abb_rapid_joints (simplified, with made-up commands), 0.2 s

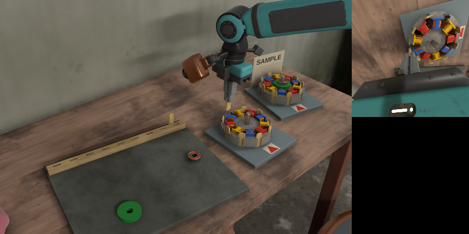R joints 50 1 108 0 70 -75, 445 -454 106, 0 0 -100, -42 91 0, 3. Camera 855 439 710, -22 -79 -57, -96 27 0
MoveAbsJ [49.8,1.5,108.1,0.1,70.3,-74.7], v10, fine, tool0;
g_MoveTo 2.6;

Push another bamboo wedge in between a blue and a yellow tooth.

MoveAbsJ [50.1,1.2,109.0,-0.1,69.7,-74.5], v50, fine, tool0;
g_MoveTo 0.0;
